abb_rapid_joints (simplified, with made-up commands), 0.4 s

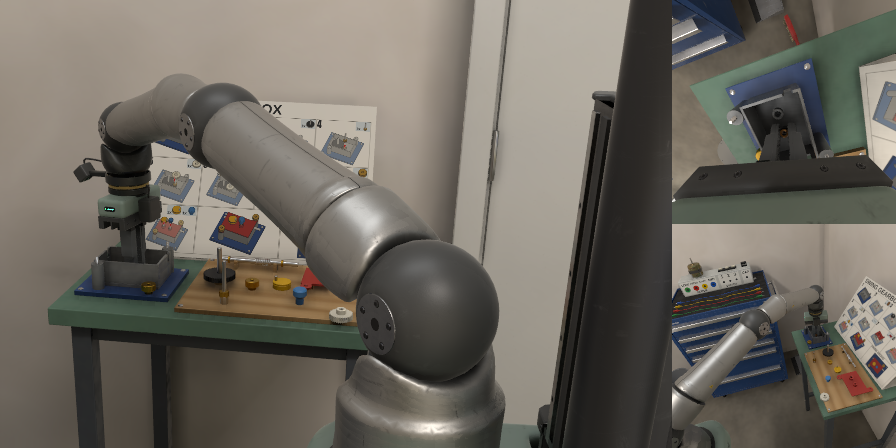R joints 53 72 -4 35 2 76 -39, 456 -586 28, -4 2 -100, -28 -96 -1, 11. Torso joints 542. Base. Camera 103 604 502, 2 -95 -31, -100 -4 4
MoveAbsJ [53.1,71.5,-3.7,35.3,2.3,75.6,-38.8], v10, fine, tool0;
g_MoveTo 10.9;
Set_torso [542.0];
Set_base [0.0,0.0,0.0];

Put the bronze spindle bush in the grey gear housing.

MoveAbsJ [58.9,61.3,3.0,55.9,7.6,56.2,-48.9], v300, fine, tool0;
g_MoveTo 8.0;
Set_base [-0.3,0.0,0.0];
